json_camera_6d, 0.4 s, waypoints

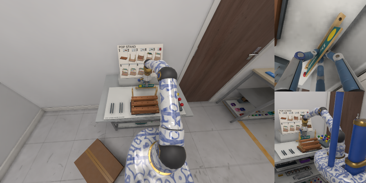R 90 -64 936, 0 64 77, -7 -77 64, 0, tips 0 -10 146, 4 5 145, -6 5 144. Base. Camera 738, 0 -64 -77
{"arm": {"position": [0.090, -0.064, 0.936], "rotation": [-0.998, 0.053, -0.042, -0.067, -0.767, 0.638], "gripper": 0.000, "thumb": [0.000, -0.010, 0.146], "index": [0.004, 0.005, 0.145], "middle": [-0.006, 0.005, 0.144]}, "base": [0.000, 0.000, 0.000]}

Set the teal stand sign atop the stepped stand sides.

{"arm": {"position": [0.075, -0.087, 0.786], "rotation": [-0.998, 0.048, -0.038, -0.061, -0.756, 0.652], "gripper": 0.026, "thumb": [0.000, 0.015, 0.130], "index": [-0.021, -0.013, 0.121], "middle": [0.019, -0.011, 0.122]}, "base": [0.000, 0.000, 0.000]}
